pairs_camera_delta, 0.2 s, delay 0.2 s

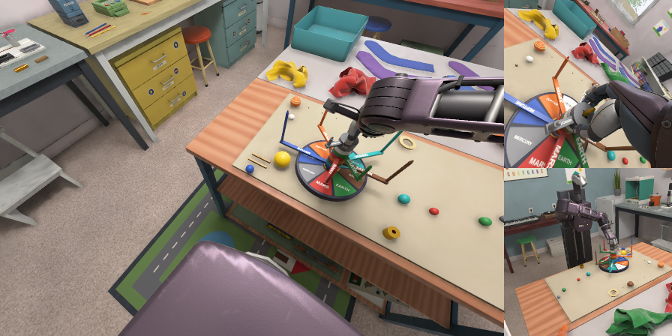R 244 -70 470, -2 52 85, 60 -67 43, 36, tips 14 14 105, 22 63 105, 7 63 105, -8 36 47, -18 35 43. Base. Camera 515, 0 -53 -85

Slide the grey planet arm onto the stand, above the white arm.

position x=+0 y=+6 z=+10 grip=-15 thumb thumb_x=+6 thumb_y=+46 thumb_z=-22 index index_x=-5 index_y=-26 index_z=-9 middle middle_x=-2 middle_y=-24 middle_z=-9 ring ring_x=+0 ring_y=-1 ring_z=+0 little little_x=+0 little_y=+0 little_z=+0 | base forward=+0 left=+0 turn_left=+0.0
